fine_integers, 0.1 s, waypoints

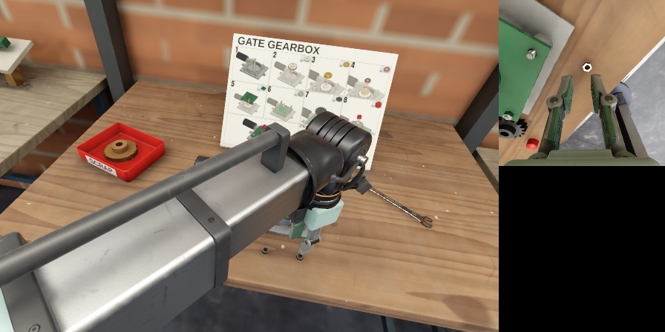R 694 -78 58, 0 1 -100, -42 -91 -1, 24. Base. Camera 384 -172 512, 59 44 -68, 64 -76 6
69360,-7808,5794,-30604,6811,36,2353,0,0,0

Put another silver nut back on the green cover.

69325,-8879,4774,-31353,2612,4,2352,-20,34,-2
